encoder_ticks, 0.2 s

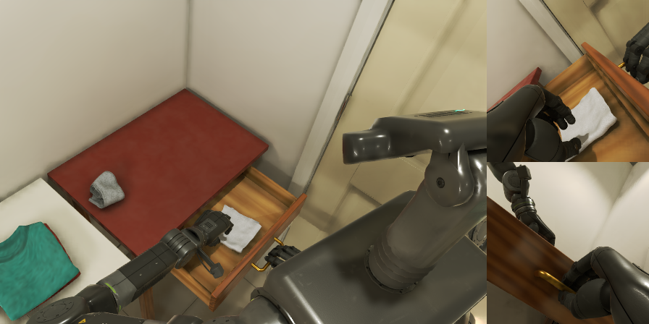R joints -28 11 -18 74 2 65 -2, 253 -132 693, 89 29 -34, 32 12 94, 0, tips 16 43 123, 21 54 124, 4 53 124, -12 57 121, -27 55 109. L joints 48 33 -93 95 46 -12 4, 371 -36 727, 12 -33 -94, -31 88 -35, 20, tips 15 -29 124, 21 -64 125, 4 -64 125, -13 -64 121, -28 -67 109. Torso joints 309. Base. Camera -42 326 1699, 48 -44 -76, -54 -83 14
1728,2176,1845,2887,2076,2786,2024,0,16,43,123,21,54,124,4,53,124,-12,57,121,-27,55,109,2596,2421,993,3132,2567,1913,2089,20,15,-29,124,21,-64,125,4,-64,125,-13,-64,121,-28,-67,109,309,0,0,2048

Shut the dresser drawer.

1728,2177,1844,2890,2080,2783,2032,0,18,75,105,20,42,119,5,50,123,-12,54,120,-27,49,107,2550,2465,1109,3259,2496,1751,2162,20,15,-29,124,21,-64,125,4,-64,125,-13,-65,121,-28,-66,109,309,0,0,2048
